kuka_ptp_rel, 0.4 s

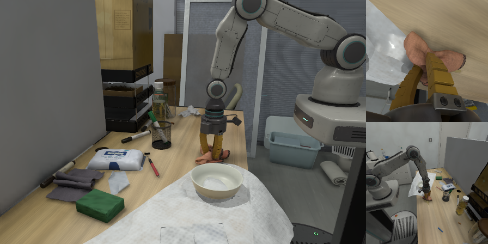R joints -7 62 108 10 -26, 452 47 16, 0 0 -100, 54 -84 0, 14. Torso joints 538. Camera 462 888 425, 11 -94 -32, -99 -12 2

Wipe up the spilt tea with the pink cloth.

PTP_REL {A1 2.82, A2 -1.44, A3 9.70, A4 -8.26, A5 -2.81}
GRIP(8.0)
